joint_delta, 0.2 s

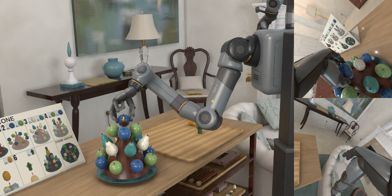R joints 84 56 -43 99 -111 99 -126, 545 -65 505, 0 0 -100, 100 0 0, 96, tips 17 -13 122, 29 106 123, 6 107 125, -18 107 121. L joints -12 19 53 112 -17 -101 16, 125 688 223, -47 -1 -88, -8 -99 6, 43, tips 17 -15 124, 26 -75 125, 6 -74 125, -14 -43 56. Torso joints 750. Base. Camera -1316 632 645, 97 -3 -23, -4 -100 -4

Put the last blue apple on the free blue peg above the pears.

L490482502499499522505485t502483497i499509499m500508498r500500500 B500500500
